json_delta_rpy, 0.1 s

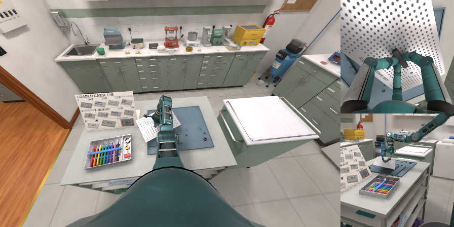R 600 105 99, 26 9 -96, 84 -51 18, 7, tips 0 -6 146, 18 10 152, -7 4 147. Base. Camera 107 2 828, 63 2 -78, 3 -100 0

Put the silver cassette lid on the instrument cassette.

{"arm": {"position": {"x": -13.1, "y": 21.5, "z": 0.1}, "rotation": {"roll": 0.7, "pitch": 1.0, "yaw": -1.8}, "grip": 0.11}}
